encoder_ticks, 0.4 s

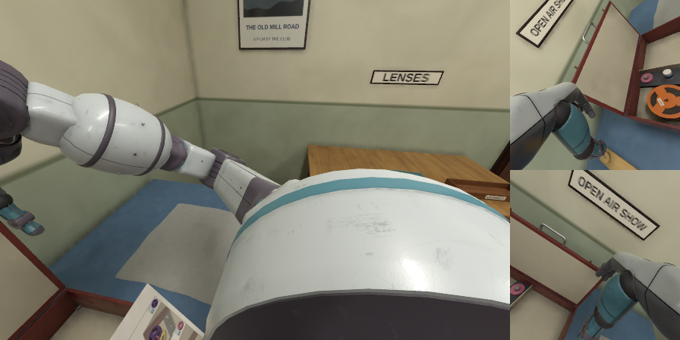R joints 80 55 -32 124 60 -103 47, 637 -273 416, 0 0 -100, 100 0 0, 119, tips 21 -14 152, 30 130 154, 6 130 155. L joints 65 51 -27 121 58 -87 -2, 673 261 309, 18 21 -96, -74 67 1, 35, tips 21 -20 153, 21 -96 155, 9 -54 93. Torso joints 494. Base. Head -80 30. Camera 123 -87 686, 16 -85 -50, -98 -18 0
2961,2675,1683,3463,2733,873,2586,119,21,-14,152,30,130,154,6,130,155,2786,2629,1738,3427,2710,1059,2023,35,21,-20,153,21,-96,155,9,-54,93,494,0,0,2048,1143,2388

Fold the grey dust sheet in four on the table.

2961,2676,1684,3465,2734,873,2586,119,21,-14,152,30,130,154,6,130,155,2786,2630,1738,3428,2710,1058,2024,35,21,-20,153,21,-97,155,9,-54,93,494,-14,-39,2049,1144,2388
